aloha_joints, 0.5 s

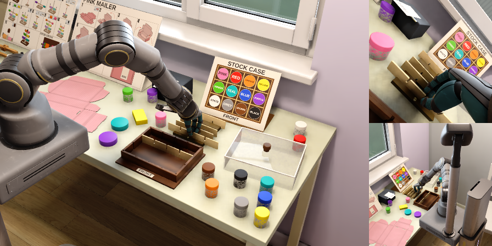R joints 54 62 27 93 53 5 -102, 524 -195 38, 0 0 -100, 100 9 0, 10, tips 12 28 104, 18 51 106, 4 50 106. Torso joints 583. Base. Camera -404 -874 894, 64 50 -58, 62 -78 2
[0.934, 1.076, 0.479, 1.629, 0.919, 0.082, -1.783, 0.13, 0.012, 0.028, 0.104, 0.018, 0.051, 0.106, 0.004, 0.050, 0.106, 0.583, 0.000, 0.000, 0.000]

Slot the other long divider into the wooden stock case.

[0.949, 1.107, 0.498, 1.617, 0.908, 0.066, -1.799, 0.09, 0.012, 0.030, 0.104, 0.018, 0.048, 0.106, 0.004, 0.047, 0.106, 0.583, 0.000, 0.000, -0.001]
